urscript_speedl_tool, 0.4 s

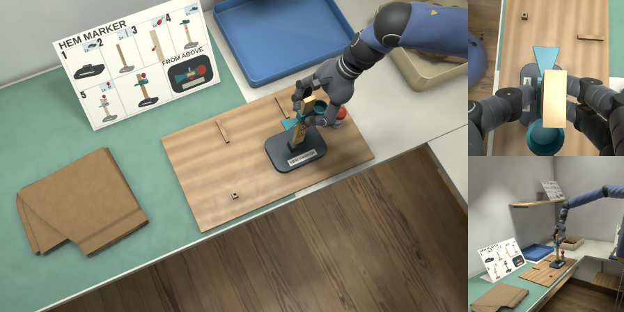R 191 1193 619, -40 90 -14, -40 -4 91, 22, tips 0 -23 176, 15 22 177, -15 22 177. Base. Camera 1441, 0 92 38, 100 0 0

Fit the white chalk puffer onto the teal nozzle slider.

speedl(in_tool([-0.045, -0.001, -0.154, -0.05, 0.04, 0.05]), a=5)
rq_move(157)
set_thumb([0.000, -0.035, 0.002])
set_index([0.000, 0.035, 0.002])
set_middle([0.000, 0.035, 0.002])
set_base([0.000, 0.000, 0.000])
